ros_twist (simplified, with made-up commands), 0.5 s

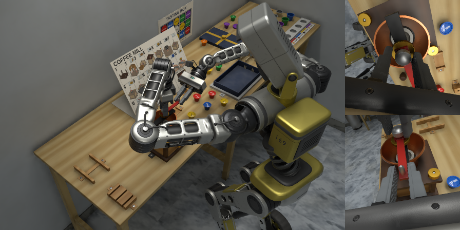R 364 206 190, -25 88 -41, 96 27 0, 18. L 340 299 205, -1 0 -100, 95 -30 -1, 32. Base. Camera -490 832 1140, 59 -41 -70, -57 -82 0

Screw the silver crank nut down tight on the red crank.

right_twist: {linear: {x: 0.000, y: 0.000, z: 0.000}, angular: {x: 0.00, y: 0.00, z: 0.00}}
right_gripper: {position: 0.018}
left_twist: {linear: {x: 0.000, y: 0.000, z: 0.001}, angular: {x: 0.00, y: -0.01, z: 0.87}}
left_gripper: {position: 0.000}
cmd_vel: {linear: {x: 0.000, y: 0.000}, angular: {z: 0.000}}
